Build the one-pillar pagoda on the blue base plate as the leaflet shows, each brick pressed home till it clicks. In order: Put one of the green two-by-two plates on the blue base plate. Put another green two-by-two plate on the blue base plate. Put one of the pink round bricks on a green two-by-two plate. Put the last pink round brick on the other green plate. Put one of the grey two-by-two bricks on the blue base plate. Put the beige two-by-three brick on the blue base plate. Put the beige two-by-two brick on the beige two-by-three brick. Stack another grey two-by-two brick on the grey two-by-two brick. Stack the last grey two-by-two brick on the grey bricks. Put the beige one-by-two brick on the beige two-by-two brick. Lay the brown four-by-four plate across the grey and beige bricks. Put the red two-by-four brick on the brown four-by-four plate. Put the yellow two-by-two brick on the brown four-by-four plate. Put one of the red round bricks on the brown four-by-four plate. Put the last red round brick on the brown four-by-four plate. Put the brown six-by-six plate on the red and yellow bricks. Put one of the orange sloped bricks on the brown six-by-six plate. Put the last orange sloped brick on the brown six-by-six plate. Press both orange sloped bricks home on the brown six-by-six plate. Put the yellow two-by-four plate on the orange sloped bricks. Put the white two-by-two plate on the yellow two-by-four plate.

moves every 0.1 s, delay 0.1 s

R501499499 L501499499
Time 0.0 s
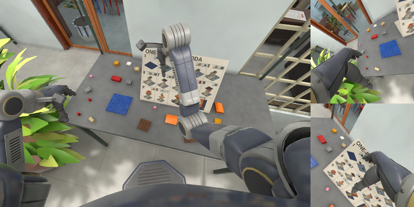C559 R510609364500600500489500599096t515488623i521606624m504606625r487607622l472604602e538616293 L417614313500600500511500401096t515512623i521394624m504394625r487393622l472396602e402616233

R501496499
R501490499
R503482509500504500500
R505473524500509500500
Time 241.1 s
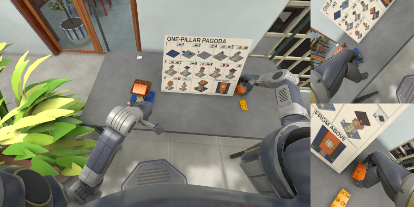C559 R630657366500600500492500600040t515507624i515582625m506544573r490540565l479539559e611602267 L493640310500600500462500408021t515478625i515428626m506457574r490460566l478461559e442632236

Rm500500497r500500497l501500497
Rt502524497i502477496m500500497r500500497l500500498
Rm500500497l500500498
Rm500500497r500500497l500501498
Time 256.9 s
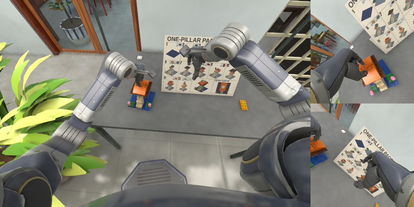C559 R542604351499600501488499599047t515504624i515589625m506543574r490540566l479539560e610583290 L485627354500600502476502403010t515471625i515436626m506456574r490460566l478461559e428614281

L499506498
L500505499
L499505499
L499506498
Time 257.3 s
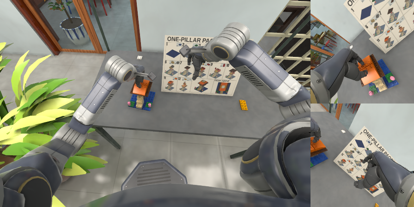C559 R542604351499600501488499599047t515504624i515589625m506543574r490540566l479539560e610583291 L485629354501600503476503403010t515471625i515436626m506456574r490460566l478461559e428616279

L499507498
hold
hold
L498512498497499501500
L498518498496499501500
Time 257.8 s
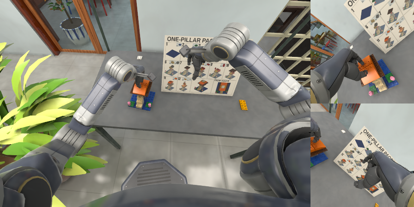C559 R542604352499600501488499599047t515504624i515589625m506543574r490540566l479539560e610583291 L485629354501600503476503403010t515471624i515435626m506456574r490460566l478461559e428616279

L498524497
L497530497495500502500
L497530497493500502500i500499500
L498529497492499502500
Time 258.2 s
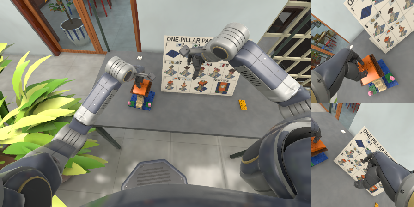C559 R542604352499600501488499599047t515504624i515589625m506543574r490540566l479539560e609584292 L484630356501600503476503403013t515473625i515434625m506456574r490460566l478461559e428616280

Li501503500
L498528496495500502500t501495499i501505500
L497528495497500501500t502493499i501505500
L497527495499500501500t501492499i500506500
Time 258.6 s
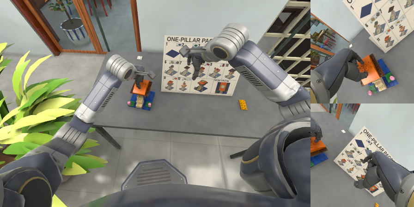C559 R542604352499600501488499599047t515504624i515589625m506543574r490540566l479539560e609584292 L484630356501600501477501403017t514476625i515432625m506456574r490460566l478461559e428616281

L498527495499500501500i501507500
L498526497t502491499i501508499
L498521498t502490499i501509499
L499514499i501511498
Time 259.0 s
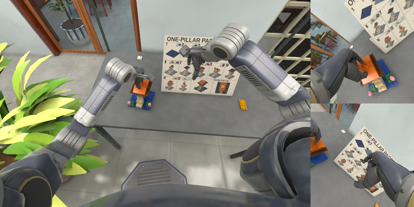C559 R542604352499600501488499599047t515504624i515589625m506543574r490540566l479539560e609584292 L484630355502600504477505403017t514475625i515430626m506457574r490460566l478461559e428617279

L500508499497500501500t502489498
L500501499499500501500t502488498i501512498
L500496498i502512498
L500492498501500500500t502490498
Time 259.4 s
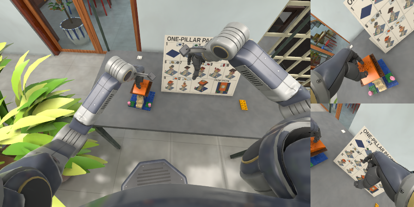C559 R542604352499600501488499599047t515504624i515589625m506543574r490540566l479539560e610583291 L484630354501600502476503403012t515472625i515434626m506457574r490460566l478461559e428616279

L500490498t500498499i500503499
L499492498t499505501i499496501
L500496499t499507501i499493501
Lt499506501i499493501
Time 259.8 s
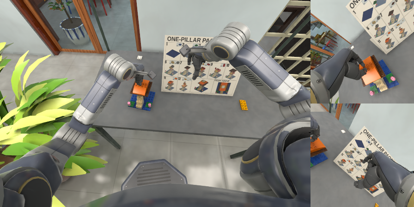C559 R542604351499600501488499599047t515504624i515589625m506543574r490540566l479539560e610583291 L484627354501600503476503403001t516465623i516442624m506457574r490460566l478461559e428615280

hold
hold
Lt500504500i500496500
Lt500509500i500491500
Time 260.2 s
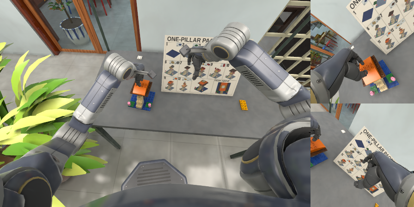C559 R542604351499600501488499599047t515504624i515589625m506543574r490540566l479539560e610583290 L485626354501600503476503403011t515471624i515435625m506456574r490460566l478461559e428615280

hold
hold
hold
hold
hold
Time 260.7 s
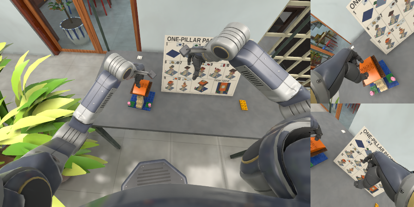C559 R542604351499600501488499599047t515504624i515589625m506543574r490540566l479539560e610583290 L485627354501600503476503403023t515479624i515427625m506456574r490460566l478461559e428615280

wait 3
L499506499498500500500e498498502
L499511499497500501500
L499510500498500501500
L500507499
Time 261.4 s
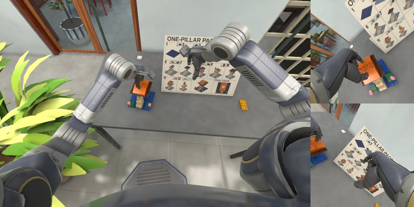C559 R542604351499600501488499599047t515504624i515589625m506543574r490540566l479539560e610583291 L484629354500600501477501403023t515480624i515427625m506456574r490460566l478461559e428615280

L500506499499500500500
L499506498
L499506498
hold
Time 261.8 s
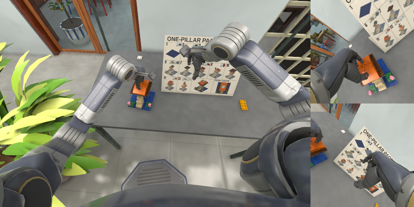C559 R542604351499600501488499599047t515504624i515589625m506543574r490540566l479539560e610583291 L485631354500600500476500403023t515480624i515427625m506456574r490460566l478461559e428615280

hold
L499506498
L499506498500500500500
hold
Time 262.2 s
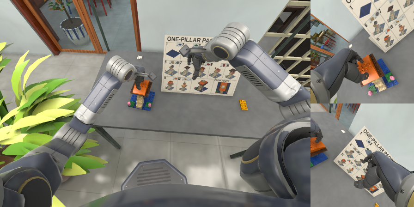C559 R542604352499600501488499599047t515504624i515589625m506543574r490540566l479539560e610583291 L485631354501600501476501403023t515480624i515427625m506457574r490460566l478461559e428616280

L499506498
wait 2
L499512498498500501500t500500501
L498518497497500501500i499500501
L498524497496500501500
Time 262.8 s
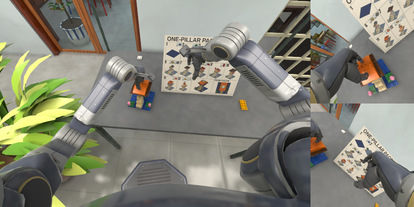C559 R542604352499600501488499599047t515504624i515589625m506543574r490540566l479539560e610583291 L485631354501600502476502403023t515480624i515427625m506457574r490460566l478461559e428616279

L497529497495499501500
L497530497494499502500
Li501505500
L497528497494500502500t501494500i501509500
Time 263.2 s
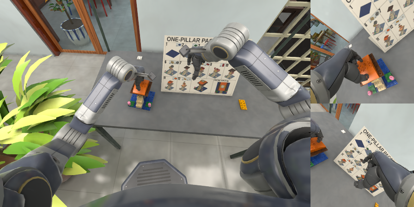C559 R542604352499600501488499599047t515504624i515589625m506543574r490540566l479539560e609584292 L484632356500600500477500403033t514485625i513419626m506457574r490460566l478461559e428616281

Lt502491499i502512499
L497526496497500501500t502489499i503515499
L497526495499500500500t502487499i503517498
Lt502485499i503519498
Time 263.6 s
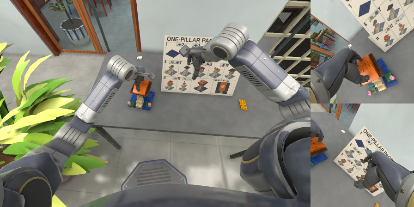C559 R542604352499600501488499599047t515504624i515589625m506543574r490540566l479539560e609584292 L484632355500600500476500403037t514489625i514417626m506457574r490460566l478461559e428616280

L498524496t502482499i503521498
L499519497t502481499i503522498
L499513497498500501500t502479498i503523497
L500506498t503478498i504525497
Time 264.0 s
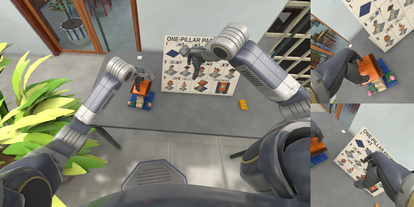C559 R542604352499600501488499599047t515504624i515589625m506543574r490540566l479539560e609583292 L484632355501600501476501403036t514488625i514418626m506457574r490460566l478461559e428616280

L500500498500500500500t503477497i504526496
L500496497t503479497i503523496
L500494497500500500500t502485497i501514496
L501493498t501494498i500504498
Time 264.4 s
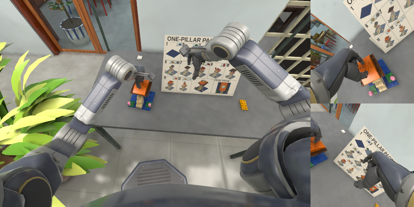C559 R542604352499600501488499599047t515504624i515589625m506543574r490540566l479539560e610583291 L484630354501600501477502403008t517470623i517438624m506457574r490460566l478461559e428616279

L500493499t499502500i499496500
L499496498t498510502i498487503
Lt498513502i498486503
Lt498511502i498489503
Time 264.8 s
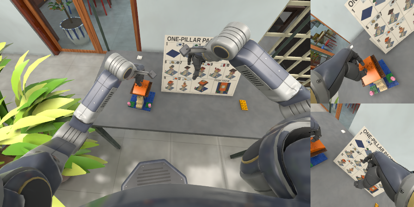C559 R542604351499600501488499599047t515504624i515589625m506543574r490540566l479539560e610583291 L485627354501600501476502403010t516470623i516435624m506457574r490460566l478461559e428615280

Lt499507501i499494501
hold
hold
hold
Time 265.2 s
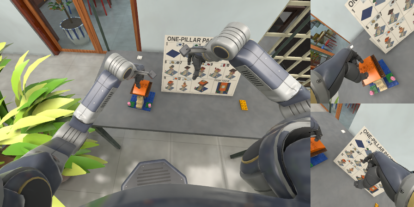C559 R542604351499600501488499599047t515504624i515589625m506543574r490540566l479539560e610583291 L485628354501600501476501403023t515479625i515427625m506457574r490460566l478461559e428615280

Ri500501500
Rt500496501i500505501
Rt500490500i500511500
Rt500486499i500513499
Rt500488498i501510498
hold
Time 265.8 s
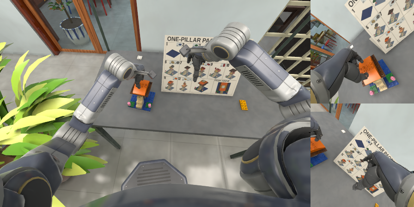C559 R542604351499600501488499599066t515492624i515603625m506543574r490540566l479539560e610583291 L485628354501600501476501403023t515479625i515427625m506457574r490460566l478461559e428615280

hold
hold
R501501498500501500500t500501500i500499500
R510509497500506500500t500509502i499491502 L500499499
R520518496500512500500t500514501i499488501 L500498499
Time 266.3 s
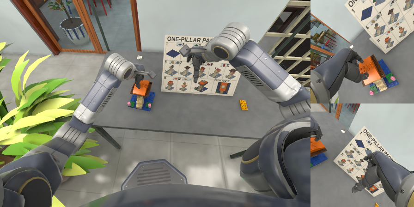C559 R543604351499600501489499599070t515489623i515604624m506543574r490540566l479539560e610584289 L485628354501600501476501403023t515479625i515427625m506457574r490460566l478461559e428615280

R531522495500519500500t500514499i500485496
R539522494500524499500t500511495i500488493e507512477 L500497499
R542522493500526499500t500511488i501487483e507511477 L499493499
R542521493500526500500t501511484i501489486e504513477 L497489499e496494506
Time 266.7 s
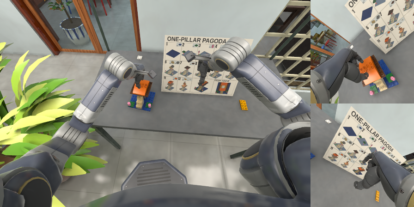C559 R555613350500600501515499599045t515505623i515587621m506543574r490540566l479539560e612589281 L485627354501600501477501403023t515479625i515427625m506457574r490460566l478461559e428615280

R542521493500526500500t501510487i501490491e502514479 L487489498e491496501
R542521493500526499500t501512493i501490498e500512481 L473492496
R541522493500526499500t501510498i501495500e499512483 L459500492
R541522493500526499500t501509500i501495500e498511485 L449508488
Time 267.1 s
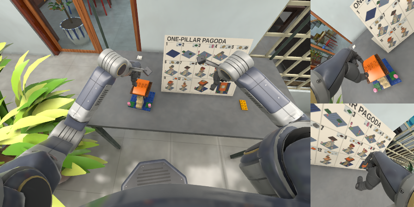C559 R573623347500600501552500585024t516519607i517572608m506543574r490540566l479539560e614595271 L479623353500600502477502403023t515479625i515427625m506457574r490460566l478461559e425614280

R541521493500527500500t500498500i500499500e497510487 L447520485
R542521493500526500500t500499499i501495498m500500498r500500498l500500498 L449529484
R542522493500526499500t500500499i500498500m500500501r500500499l500499500 L451531481
R542524494500526499500t500503500m500500501 L454526479
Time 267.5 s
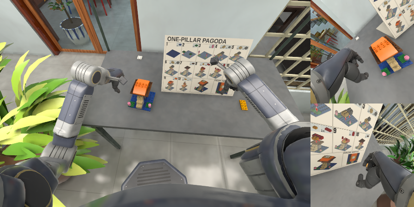C559 R592632344500600501581500558017t517523606i517568607m506543573r490540566l479539559e613600264 L457631348501600502477502403023t515479625i515427625m506457574r490460566l478461559e420622263

R542526494500526500500t500503500r500500501l500500501e495508497 L463518481
R543528493500526500500t500504499i500495498m500500499r500500499l501501499e495506499 L474511485
R543527493500526499500t500502500i500499500m500501500r500500501l501500500e494506502 L486505492
R540524494500525500500t500502499i500497499m500500499r499500500e494505506
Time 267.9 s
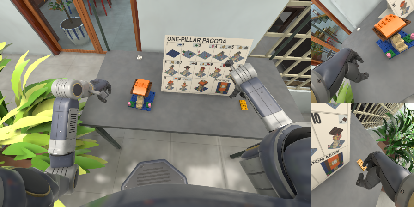C559 R611644342500600500597500522012t517527606i517565607m506543574r490540566l479539559e610604262 L441639340501600502477502403023t515480625i515427625m506457574r490460566l478461559e425628248

R534517495500521500500t500500501i499502501m500500501r500500501e497502508 L499500499
R525510496500516499500i500502501e498500507 L500500499
R513504497500508499500
hold
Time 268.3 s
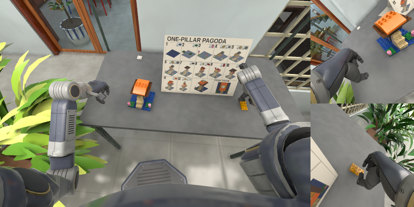C559 R626652340500600500600500490011t517528606i517565608m506543574r490540566l479539560e608605264 L439640340501600501476502403023t515480625i515427625m506457574r490460566l478461559e425628247

hold
hold
hold
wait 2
R499508500
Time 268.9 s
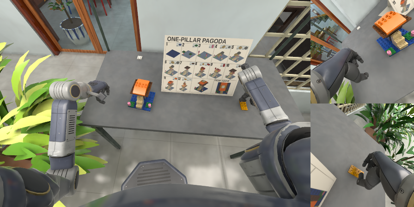C559 R627653340500600500599500489012t517528607i518566608m506543574r490540566l479539560e608606264 L440640340501600501476501403023t515480625i515427625m506457574r490460566l478461559e425628248

R499517500
R498518499
R499514499
R500510499
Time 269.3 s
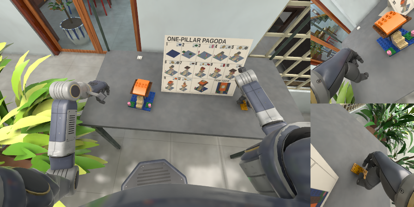C559 R627660340500600500599500489012t517528607i518566608m506543574r490540566l479539560e606608264 L440640340501600501476501403023t515480625i515427625m506457574r490460566l478461559e425628248

R500506499
R500502499
hold
hold
Rt500505500i500495501
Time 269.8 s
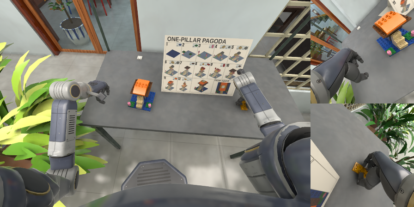C559 R627662340500600500599500489011t517528606i518566607m506543574r490540566l479539560e606608264 L440640340501600501476502403023t515480625i515427625m506457574r490460566l478461559e425628248

hold
Ri500495500
Rt501500499i500499499
Rt501502498i501497498m500500498r500500498l500501499
Rt501503498i501496498m500500497r500500497l500500497
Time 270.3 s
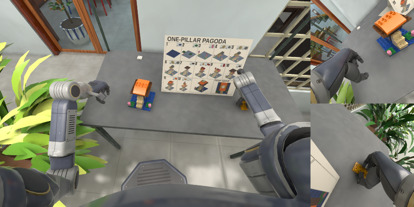C559 R627661340501600500599499489008t517530607i518563608m506543574r490540566l479539560e606608264 L440640340501600501476502403023t515480625i515427625m506457574r490460566l478461559e425628248

Rm500500497
Rm500500497r500500497l501500497
Rm500500497r500500497
Rm500500497l501501498
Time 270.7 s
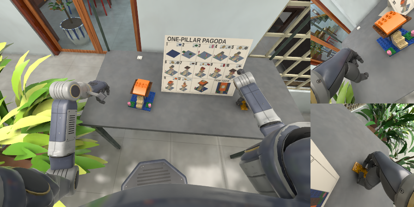C559 R627662340500600500599500489008t518530606i518563607m506543571r490540563l479539557e606609264 L440640340501600501476502403023t515480625i515427625m506457574r490460566l478461559e425628248

Rm500500497r500500497l500500498
hold
Rm500500497r499501498l500501498
R500497500
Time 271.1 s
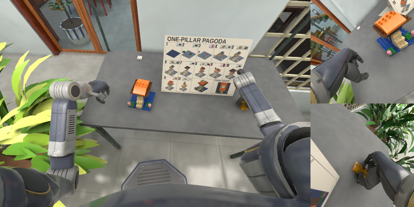C559 R627662340500600500599500489008t518530606i518563607m506543567r491540559l479539554e606609264 L440640340501600501476502403023t515480625i515427625m506457574r490460566l478461559e425628248

R499492500
R493482502500498500500m500501499r500501499l500501499e505494503
R480473507500494500500t500502499i500497499m500501501r500501500l500501500e506491507
R465468514500490500500r500501501l500500501e503491514
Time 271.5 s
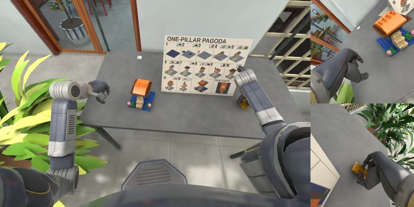C559 R624657341500600500600500491008t518531606i518562607m506544565r490541558l479541552e607607265 L440640340501600501476501403023t515480625i515427625m506457574r490460566l478461559e425628247

R452465520500486500500m500500502r500500502l500499502e500491522
R445467522500484500500e497491527
R443472522500483500500e494491529
R443477520500483500500e491492530
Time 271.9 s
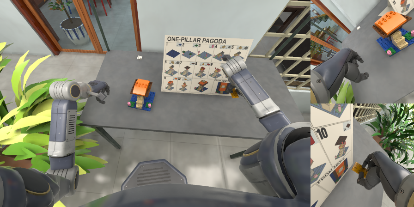C559 R604643350501600500599499513008t518531606i518562607m506544567r490542560l478540554e607603273 L440640340501600501476501403023t515480625i515427625m506457574r490460566l478461559e425628248

R443480518500483500500m500500501e489492531
R443483516500483501500e486492530
R443484515500483501500t499501499e484492529
R443486512500482500500e482492529
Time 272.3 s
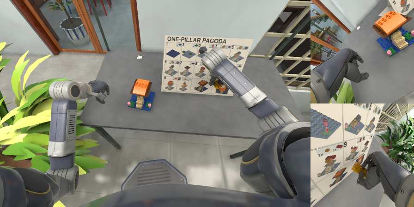C559 R579634358500600500593500538008t518531606i518562608m506544568r490542560l478540554e602600286 L440640340501600501476502403023t515480625i515427625m506457574r490460566l478461559e425628247

R442487509500482500500e480493528
R442488507500483500500e478493526
R442489504500483501500e476492524
R442491501500483501500e475493522
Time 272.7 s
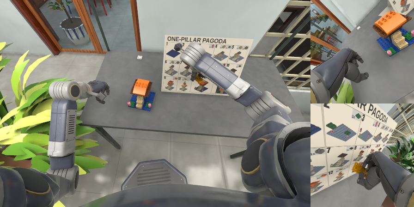C559 R550629362501600500577500563008t517531606i518562608m506544568r490542560l478540554e591596301 L440640339501600501476502403023t515480625i515427625m506457574r490460566l478461559e425628247

R442493499501483500500e473494521
R442494496501483500500e472494520
R441495494500483501500e470494518
R441496492500483501500e468494516
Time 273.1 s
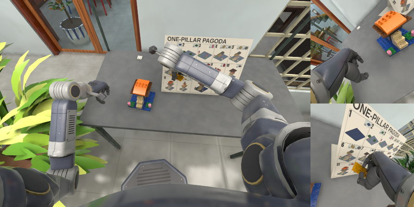C559 R528626361501600500561499579008t517531606i518562608m506544568r490542560l478540554e582593308 L440640339501600501476501403023t515480625i515427625m506457574r490460566l478461559e425628247

R441497490500483500500e467494514
R441499488500483500500e466495512
R441501487500483501500e465495510
R447503488500484501500e468497507
